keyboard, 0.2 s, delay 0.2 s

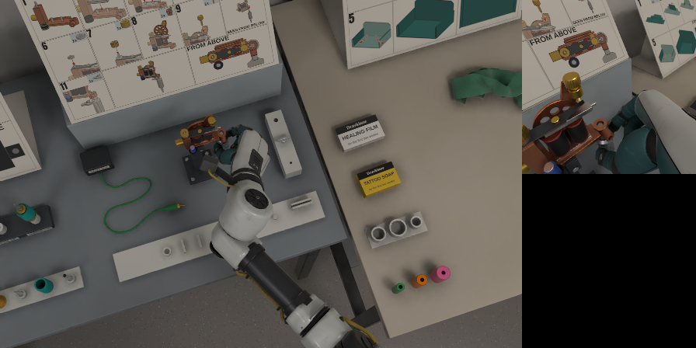R -73 1201 436, -53 72 44, 61 -3 79, 6, tips 15 32 124, 15 63 125, 7 44 63, -10 43 56, -22 42 51. Base. Camera 1327, 0 96 29, 100 0 0

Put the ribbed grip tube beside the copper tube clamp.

> r2 x6
